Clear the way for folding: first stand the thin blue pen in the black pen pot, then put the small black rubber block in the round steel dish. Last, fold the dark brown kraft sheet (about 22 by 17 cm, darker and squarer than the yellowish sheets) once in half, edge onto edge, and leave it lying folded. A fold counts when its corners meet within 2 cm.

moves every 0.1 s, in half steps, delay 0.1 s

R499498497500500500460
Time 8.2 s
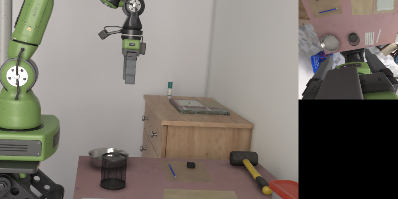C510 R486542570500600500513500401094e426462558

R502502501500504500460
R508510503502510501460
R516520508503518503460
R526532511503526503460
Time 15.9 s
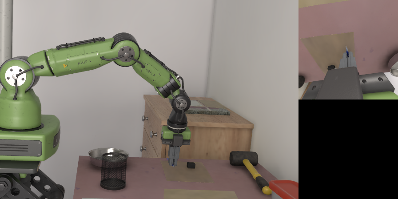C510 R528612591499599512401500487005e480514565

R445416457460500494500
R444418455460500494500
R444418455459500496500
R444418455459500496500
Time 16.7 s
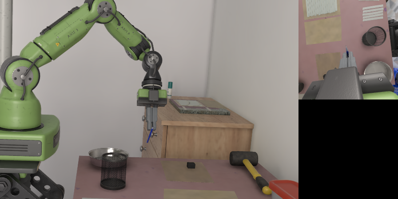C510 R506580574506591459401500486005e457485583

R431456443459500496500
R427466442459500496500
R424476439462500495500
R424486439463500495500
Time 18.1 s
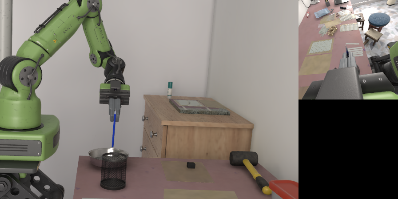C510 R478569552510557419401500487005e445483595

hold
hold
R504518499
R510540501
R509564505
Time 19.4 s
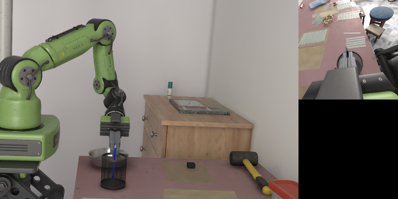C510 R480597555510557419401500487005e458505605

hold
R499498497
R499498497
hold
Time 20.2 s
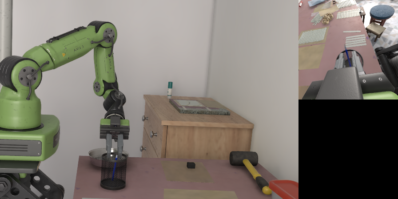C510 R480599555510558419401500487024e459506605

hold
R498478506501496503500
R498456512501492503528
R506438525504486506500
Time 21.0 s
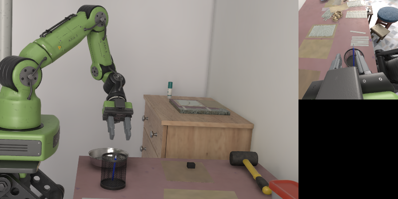C510 R484585564520563425405495470050e451494602

R553494542510466512500
R555496543510466512500
R554498545509464512500
R554500545510464512500
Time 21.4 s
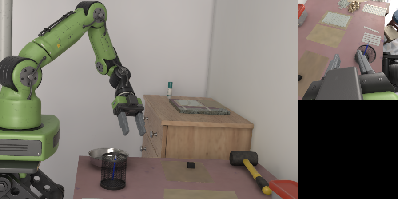C510 R496585573531570436416489447052e450491600

R552504544510466512500
R552508544510466512500
R552512544510466512500
R550514543510464512500
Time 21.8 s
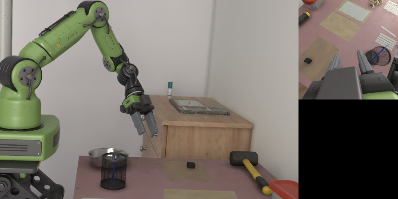C510 R507586583538577450433486427052e451490598

R550518543510464512500
R548522545510466512500
R548524545510466512500
R548526545510466512500
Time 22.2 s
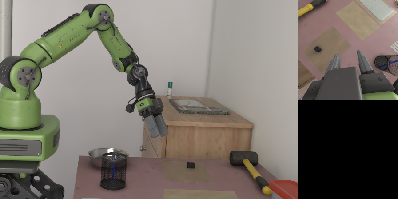C510 R518591592541584465454486412052e456492596

R548526543510464512500
R547528542512464513500
R546528544512466513500
R546526544510466512500
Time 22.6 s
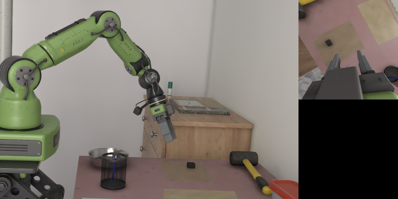C510 R528597601540590482478490403052e462498593

R546526544510466512500
R545528541510466512500
R544534537510466512500
R540540531509474510500
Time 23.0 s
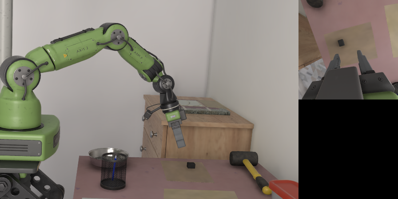C510 R538603611534594497503496400052e469507591

R534546523507484505500
R524546515504492501500
R515540505
R506522500
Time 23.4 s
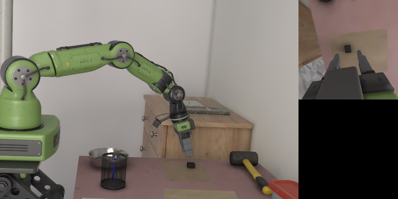C510 R544613615530595504514500401052e475522590

R503506499
hold
hold
R503510499500500500494
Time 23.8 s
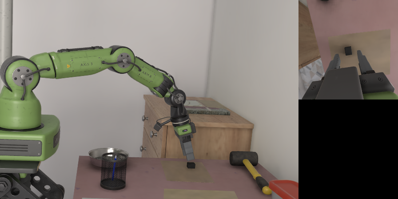C510 R545615615530595504514500401052e476526590

R507522498
R509530499
R509528499
R506524500
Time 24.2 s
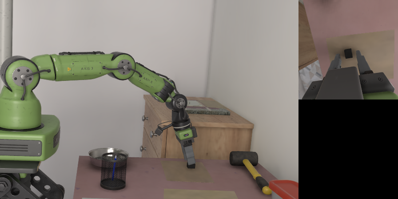C510 R547620616530595504514500401046e477531590

R504518499
R501508498
hold
hold
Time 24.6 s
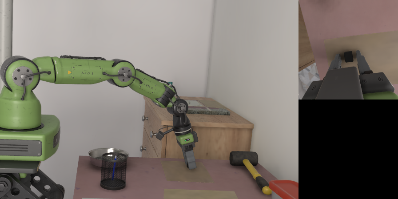C510 R548623616530595504514500401046e477537590

R499496497500498500460
R499498497500498500460
R497498497500500500460
hold
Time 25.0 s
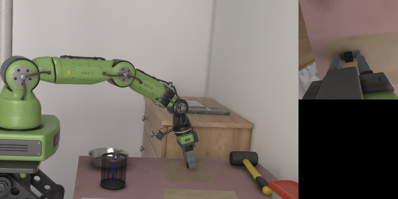C510 R548624616530595504515499401046e477537590

hold
R498496499500500500467
hold
hold
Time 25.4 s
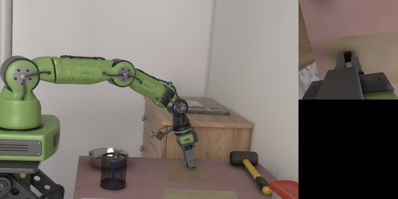C510 R548623616530595504514499401020e477537590

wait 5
R492482497
R484462496
R468440495
R448430492
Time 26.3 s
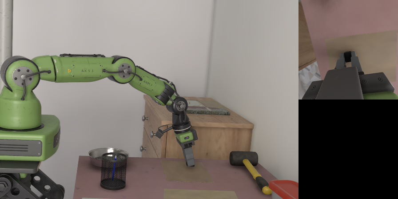C510 R547620616530595504514499401020e477532590

R425436490
R406450490
R396466488
R392476487
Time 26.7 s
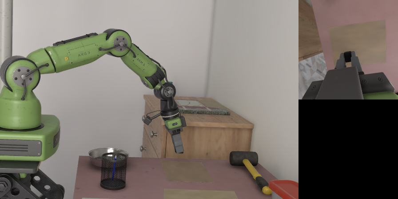C510 R536609615531595504514500401020e471509589

R390482486
R390486488
R390490486
R390494488
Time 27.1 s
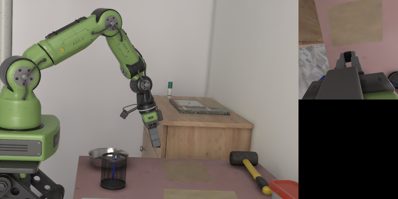C510 R514605612531595504514500401020e462495589

R392498487
R392502487
R394506488
R400508488
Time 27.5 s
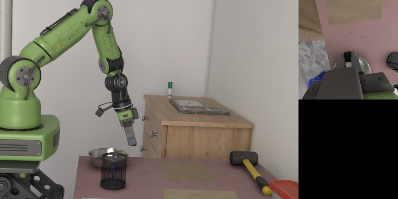C510 R492604610531595504514500401020e454488592

R417508489
R438506490
R466502494
hold
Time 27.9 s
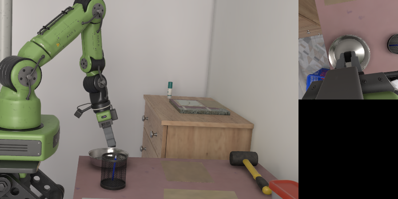C510 R472606608530595504514500401020e448486597

hold
hold
R498522499
R498546499
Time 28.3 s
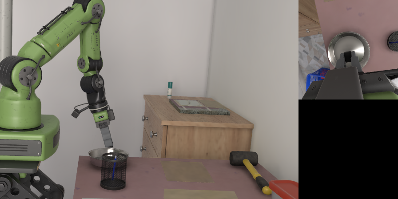C510 R471606608530595504514499401020e448486597

R498556499
R499548497
R499536497
R499524497500500500522
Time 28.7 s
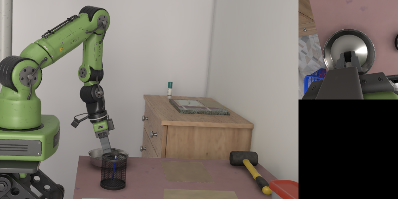C510 R470616608530595504514499401020e452496603

R499510497
hold
hold
hold
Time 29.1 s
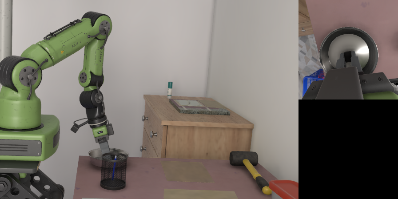C510 R470620608530595504514499401021e454499604

hold
hold
hold
R498472499
R503446499501500503508
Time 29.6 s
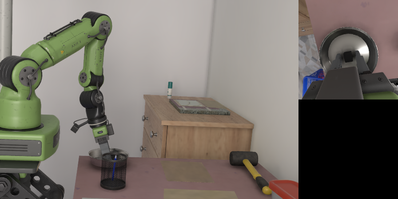C510 R470620608530595503514499401042e454499604

R517426500501502503500
R537424503501502504500
R564446510501502504500
R589474513501502504500
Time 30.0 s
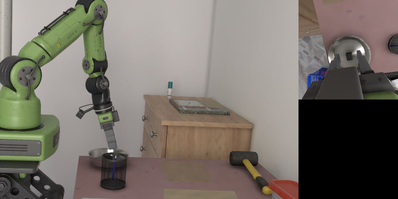C510 R476605609528596504514500401050e450487596

R603492514499502504500
R605496514499502504500
R603502516501502504500
R601508515501502504500
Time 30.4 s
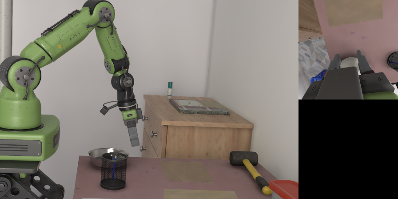C510 R497604612525597503512500401050e457489590

R601516515501502503500
R600522517501502503500
R599532514501502503500
R595538513499502502500
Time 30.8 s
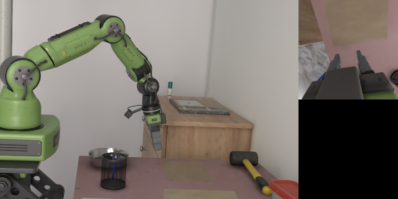C510 R518608616521598502511500401050e466501590

R591540513499502502500
R584538515501502503500
R569532510
R549524507
